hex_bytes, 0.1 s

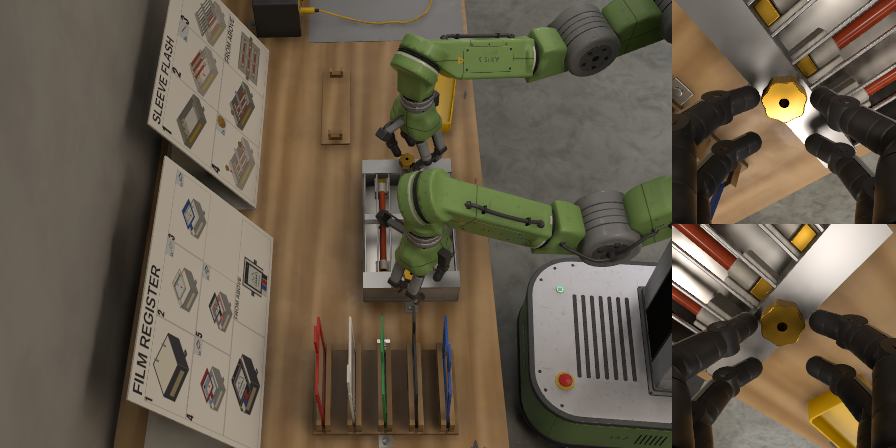R 91 1272 978, 0 100 0, -67 0 74, 34, tips 18 -25 146, 18 25 146, -18 24 146, -18 -24 146. L 89 1273 706, 0 100 0, 64 0 77, 33, tips 19 25 147, 18 -24 147, -18 -24 146, -18 24 146. Base. Camera 1349, -4 84 54, 100 4 0

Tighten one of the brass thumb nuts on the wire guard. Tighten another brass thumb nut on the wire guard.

800800800800800800BB88008008008008008008008008008008008008037FB802800800800BCE800800800800800800800800800800800800800800800
